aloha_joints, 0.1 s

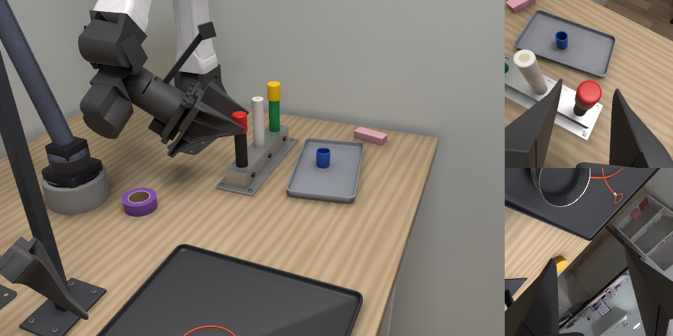R joints -24 -33 137 39 63 13, 303 -313 126, 68 20 -71, 27 82 50, 75. L joints 87 0 132 73 140 -58, 221 154 118, 75 32 -58, 39 -92 0, 56. Camera 601 -482 458, -43 75 -50, 88 47 -4
[1.523, 0.005, 2.308, 1.278, 2.441, -1.013, 0.75, -0.421, -0.576, 2.383, 0.689, 1.093, 0.231, 1.00]

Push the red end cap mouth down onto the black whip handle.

[1.548, -0.073, 2.307, 1.325, 2.456, -1.062, 0.80, -0.421, -0.576, 2.383, 0.689, 1.093, 0.231, 1.00]
